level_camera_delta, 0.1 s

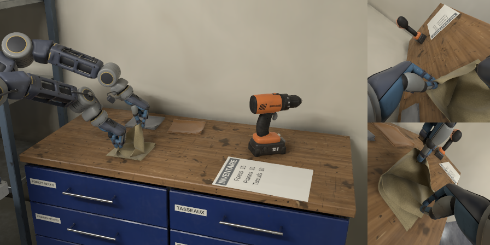R -235 654 1389, 3 99 14, 99 -2 -12, 0, tips 13 32 103, 14 44 104, 6 37 53, -8 35 48. L -161 603 1469, 0 100 0, -100 0 -3, 0, tips 13 -35 105, 16 -46 106, 5 -38 53, -8 -36 47. Camera 1726, 0 38 93, 100 0 0

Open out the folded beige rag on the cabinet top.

R500499500500500500501t501507497i502493497m500501499r500500500 L500500501t500485494i500516494m500500500r500500501
